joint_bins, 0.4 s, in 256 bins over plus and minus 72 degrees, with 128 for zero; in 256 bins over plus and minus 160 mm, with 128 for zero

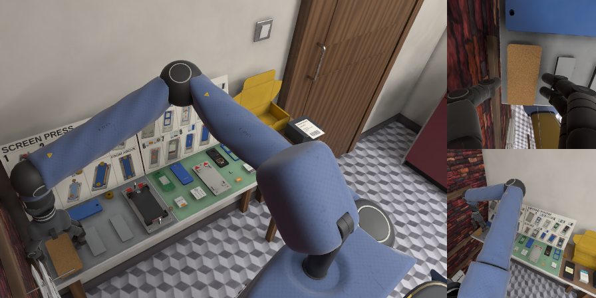R joints 108 -9 -110 88 -68 19 -79, 667 288 46, 0 -1 -100, -7 -100 1, 78, tips 0 -51 176, 15 49 178, -15 49 178. Torso joints 596. Base. Camera -37 348 1057, 51 -52 -69, -64 -76 9

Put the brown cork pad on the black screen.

127 128 128 128 128 127 128 131 128 128 128 128 128 128 128 128 128 128 128 128 128
